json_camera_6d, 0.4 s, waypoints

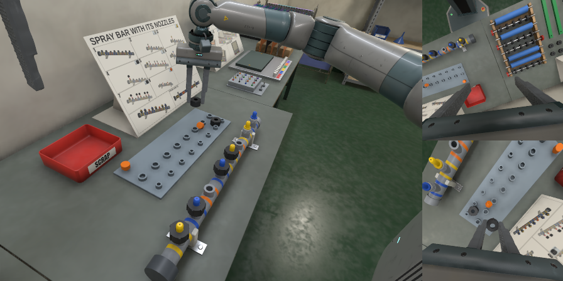R -50 -136 783, -11 78 62, -99 -7 -8, 33. L -272 -50 264, -10 78 61, -63 43 -65, 128. Base. Camera 470, 10 -78 -61
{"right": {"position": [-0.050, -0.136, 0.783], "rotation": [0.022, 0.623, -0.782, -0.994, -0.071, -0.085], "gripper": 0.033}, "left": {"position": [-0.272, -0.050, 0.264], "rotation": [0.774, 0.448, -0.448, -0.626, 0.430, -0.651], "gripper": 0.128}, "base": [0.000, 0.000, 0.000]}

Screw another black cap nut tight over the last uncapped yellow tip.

{"right": {"position": [0.048, -0.154, 0.673], "rotation": [0.495, 0.575, -0.651, -0.863, 0.236, -0.447], "gripper": 0.000}, "left": {"position": [-0.272, -0.050, 0.264], "rotation": [0.774, 0.448, -0.447, -0.625, 0.430, -0.651], "gripper": 0.128}, "base": [0.000, 0.000, 0.000]}
